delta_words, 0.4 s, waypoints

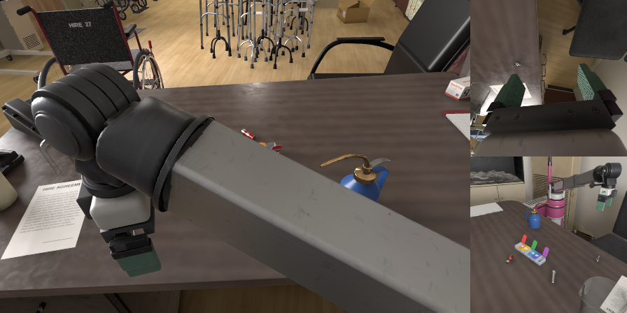R -139 311 217, -1 100 0, 23 0 -97, 94. Camera 559, -3 65 76, 100 5 0

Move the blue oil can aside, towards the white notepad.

R right 122 down 9 away 64 tipnear 1 ccw 3 tipleft 6 close 6
